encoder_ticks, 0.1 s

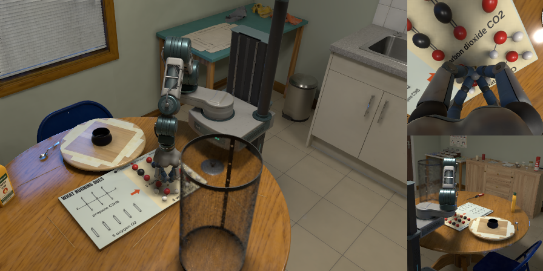R joints 71 -105 37 108 0 35 -56, 432 55 67, 0 0 -100, 0 100 0, 16, tips 0 -17 156, 17 0 157, 0 17 156, -17 0 157. Torso joints 595. Base. Camera 1195 873 1135, -61 -51 -60, -67 74 5
2851,859,2474,3275,2049,2443,1411,16,0,-17,156,17,0,157,0,17,156,-17,0,157,595,0,0,2048

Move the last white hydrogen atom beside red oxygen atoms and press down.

2851,861,2473,3275,2047,2446,1411,0,0,-8,152,1,0,147,0,1,147,-1,0,147,595,0,0,2048
